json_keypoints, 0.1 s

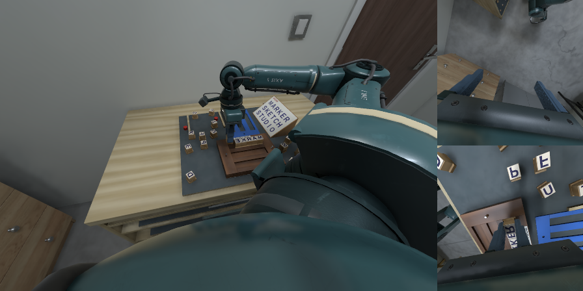R 329 -368 78, -8 6 -100, 79 -60 -10, 21. L 348 431 147, 1 -1 -100, -95 30 -1, 110. Base. Head -46 46. Camera 85 -58 435, 48 -50 -72, -72 -69 0
{"right": {"points": [337.8, -376.0, 197.1, 312.7, -356.0, 79.7, 344.9, -380.6, 75.6]}, "left": {"points": [346.7, 431.3, 267.3, 286.4, 450.0, 146.3, 410.4, 411.1, 148.3]}, "base": [0.0, 0.0, 0.000], "head": [-0.806, 0.798]}

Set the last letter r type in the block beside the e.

{"right": {"points": [330.6, -374.7, 194.9, 312.2, -361.1, 76.7, 328.7, -372.3, 74.6]}, "left": {"points": [346.9, 431.3, 267.2, 286.6, 450.0, 146.2, 410.6, 411.1, 148.1]}, "base": [-0.1, -0.1, 0.000], "head": [-0.804, 0.798]}
